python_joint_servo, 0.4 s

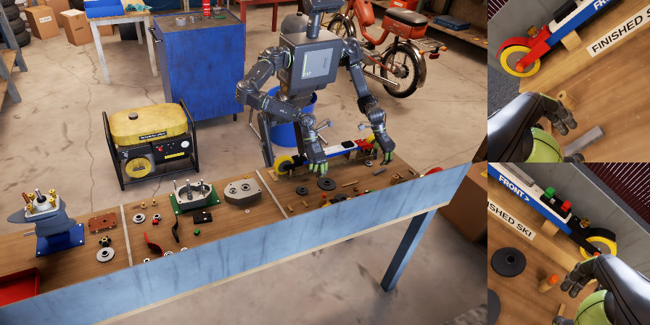R joints 82 50 -93 91 56 -55 53, 593 -257 146, -1 1 -100, 100 -1 -1, 32, tips 15 23 125, 24 71 125, 6 70 125, -9 40 66, -21 39 60. L joints 32 13 -33 94 4 -85 41, 557 125 70, 1 0 -100, -99 -16 -1, 32, tips 15 -24 124, 24 -70 125, 6 -70 126, -10 -40 66, -22 -39 60. Torso joints 442. Base. Camera 1489 -961 1089, -71 29 -64, 37 93 1
right.servo_j([1.437, 0.869, -1.626, 1.586, 0.980, -0.966, 0.930])
right.gripper.move(0.032)
right.move_thumb(0.015, 0.023, 0.125)
right.move_index(0.024, 0.071, 0.125)
right.move_middle(0.006, 0.070, 0.125)
right.move_ring(-0.009, 0.040, 0.066)
right.move_little(-0.021, 0.039, 0.060)
left.servo_j([0.563, 0.229, -0.580, 1.634, 0.065, -1.491, 0.719])
left.gripper.move(0.032)
left.move_thumb(0.015, -0.024, 0.124)
left.move_index(0.024, -0.070, 0.125)
left.move_middle(0.006, -0.070, 0.126)
left.move_ring(-0.010, -0.040, 0.066)
left.move_little(-0.022, -0.039, 0.060)
torso.move(0.442)
base.move(0.000, 0.000, 0.000)

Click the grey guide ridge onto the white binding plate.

right.servo_j([1.406, 0.702, -1.619, 1.329, 1.000, -0.905, 0.863])
right.move_ring(-0.010, 0.040, 0.066)
right.move_little(-0.021, 0.039, 0.059)
left.servo_j([0.561, 0.229, -0.580, 1.637, 0.064, -1.491, 0.720])
left.move_thumb(0.015, -0.023, 0.124)
left.move_index(0.024, -0.071, 0.125)
left.move_middle(0.006, -0.071, 0.126)
left.move_little(-0.021, -0.039, 0.060)
